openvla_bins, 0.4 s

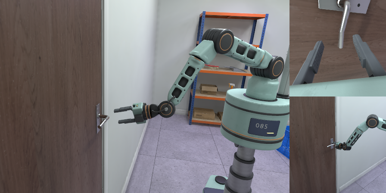R -126 92 957, -97 16 18, 23 81 54, 56. Camera 1416, 6 -96 -28

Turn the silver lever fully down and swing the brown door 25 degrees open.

77 148 121 92 110 136 178
